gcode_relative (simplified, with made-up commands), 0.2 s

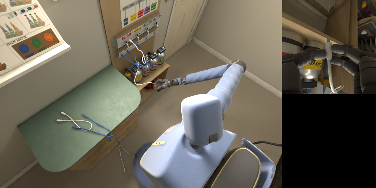R 605 -506 613, 65 42 -63, -60 79 -9, 7, tips 0 -16 158, 15 14 161, -15 12 160. Base. Camera 152 232 1950, 32 -36 -88, -69 -72 5

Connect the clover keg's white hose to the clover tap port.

G91 G1 X6.9 Y-29.0 Z51.9 A-0.4 B-6.3 C6.4 S0.0
